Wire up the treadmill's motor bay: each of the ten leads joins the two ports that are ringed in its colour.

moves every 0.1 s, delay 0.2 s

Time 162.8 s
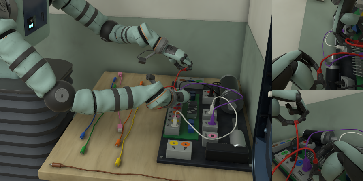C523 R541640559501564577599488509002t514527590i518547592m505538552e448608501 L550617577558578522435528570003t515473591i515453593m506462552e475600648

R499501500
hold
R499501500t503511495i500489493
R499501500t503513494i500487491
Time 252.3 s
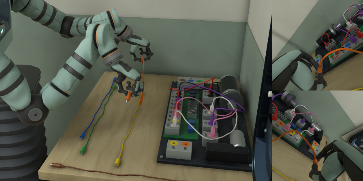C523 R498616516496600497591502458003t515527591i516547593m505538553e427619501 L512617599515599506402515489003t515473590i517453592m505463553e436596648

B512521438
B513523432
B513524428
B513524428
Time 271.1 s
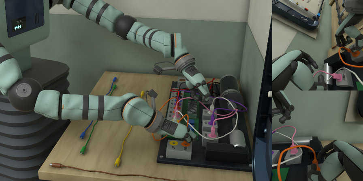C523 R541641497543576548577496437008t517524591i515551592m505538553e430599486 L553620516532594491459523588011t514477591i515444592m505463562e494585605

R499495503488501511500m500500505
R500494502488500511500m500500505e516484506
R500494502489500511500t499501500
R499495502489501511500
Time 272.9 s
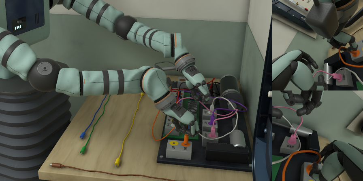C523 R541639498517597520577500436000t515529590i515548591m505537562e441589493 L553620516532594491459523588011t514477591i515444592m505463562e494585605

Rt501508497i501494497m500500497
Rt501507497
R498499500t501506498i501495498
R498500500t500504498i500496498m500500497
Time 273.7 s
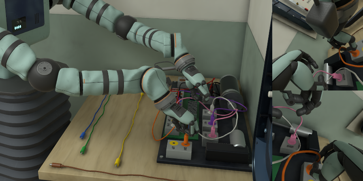C523 R540639497517597520577500436000t515531590i516546591m505537557e441589493 L553620516532594491459523588011t514477591i515444592m505463562e494585605

R498506500500500500500
R499508500t500503500i500496499
R499509500t500505499i500495498m500500499
R499508500t500506498i501494497m500500498
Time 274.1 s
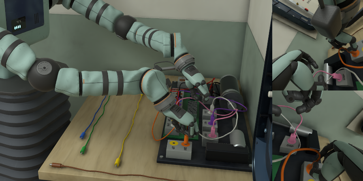C523 R540640497517596520577499436000t515531589i516547591m505537557e441589494 L553620516533594491459523588011t514477591i515444592m505463562e494585605

hold
Rt500507498i501493497m500500498
Rt501510497i502491496
Rt501511496i502490495m500501498
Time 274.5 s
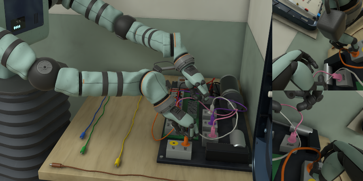C523 R540641497517596520577499436000t515530589i516547591m505537555e441589494 L553620516533594491459523588011t514477591i515444592m505463562e494585605

Ri501489495
Ri499490495
hold
Rt502508497i501492496
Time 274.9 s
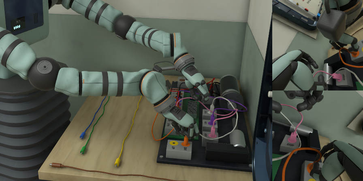C523 R540641497517596520577499437000t514531589i516547591m505538553e441589494 L553620516533594491459523588011t514477591i515444592m505463562e494585605

R497502499t501503499i501497499
R497498499500500500500t501500500i501500500
R498497500500500499500t500499500i500502500
R496495499t500498500i500503500
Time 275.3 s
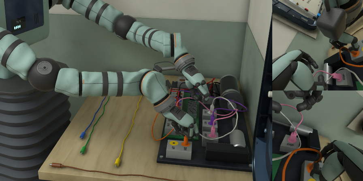C523 R540640497517596520577500437000t514530589i516547591m505538553e441590493 L553620516532594491459523588011t514477591i515444592m505463562e494585605

R488485492t500497500i500504500
R479474484t500494500i500507500m500500502
R475468483499499501500t500495501i499507501m500499505
R475465486498499502500m500498506
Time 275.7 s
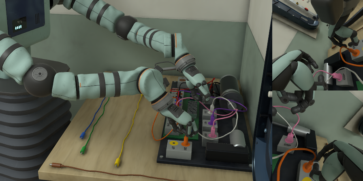C523 R536635494518596520577499436005t514527589i516551591m505538553e436593486 L553620516532594491459523588011t514477591i515444592m505463562e494585605

R480462491497498503500t500498501m500499506e492494481
R485463495496498503500i499501500m500500505
R492476498
R497491500499499501500
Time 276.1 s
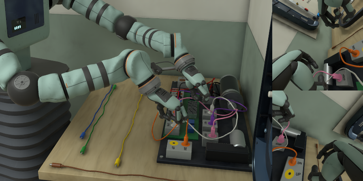C523 R527620489515598516579498438010t514523590i515556592m505536560e431592478 L553620516532594491459523588011t514477591i515444592m505463562e494585605

R499497501
hold
B500499500
B501491500
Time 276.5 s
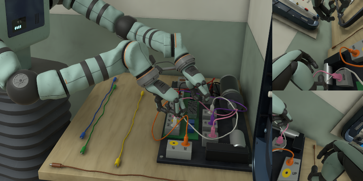C523 R527618489514598515579498439011t514523590i515556592m505537562e431591477 L553620516532594491459523588011t514477591i515444592m505463562e494585605

B503478500
B506463500
B507452500
B508447500
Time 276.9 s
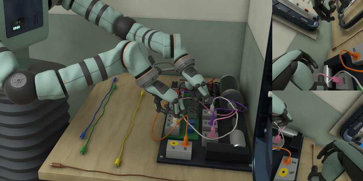C523 R525617482514598514579498439011t514523590i515556592m505537562e428591469 L551620509532594490459524588011t514477591i515444592m505463562e491585596

B508448500
B507454500
B505465500
L501498508 B503480500
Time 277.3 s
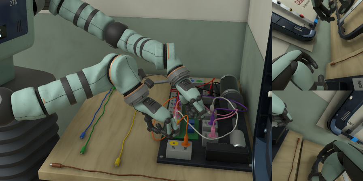C523 R518618457514598516579499439011t514523590i515556592m505537562e422591447 L544620484533594492459522588011t514477591i515444592m505463562e485585575

hold
hold
hold
hold
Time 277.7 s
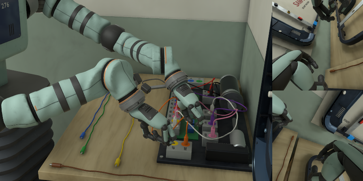C523 R517618454514598515579498439011t514523590i515556592m505537562e421591443 L543620481532594491458523588011t514477591i515444592m505463562e484585570

hold
hold
hold
hold
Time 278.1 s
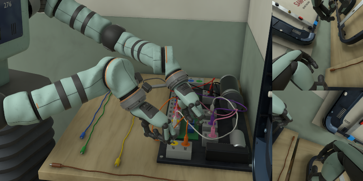C523 R517618453514598515579498439011t514523590i515556592m505537562e421591442 L543620481532594491459523588011t514477591i515444592m505463562e484585570

hold
hold
R498499502497498501500t500497501i499503500 L496500511502493500500t499503500i499497500
R497500503495496502500 L492500523505486501500
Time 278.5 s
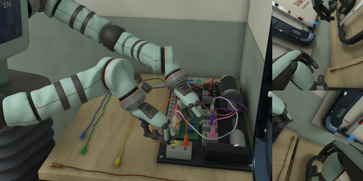C523 R517618454514598515579498439011t514523590i515556592m505537562e421591442 L543620481532594491459523588011t514477591i515444592m505463562e484585570

R495500506494495503500t500497500 L489500536505484501500
R494501509493495503500 L488499546505485500500i500499500
R492502511493495503500 L487499550504488500500t500501500
R491504513493495503500 L487500551504489501500
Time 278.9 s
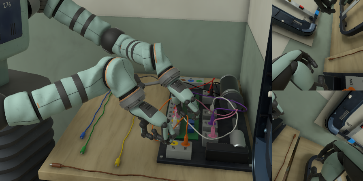C523 R515619455509599507583496445015t514520590i514559592m505537562e421591443 L539621496532595504440517579015t514480591i514441592m505463562e482591580

R490505514493496503500 L487500551504490501500
R488507514494496503500 L487499551503491501500
R487508515494495503500 L487499551503491501500
R486508517494495503500 L486499550504491501500
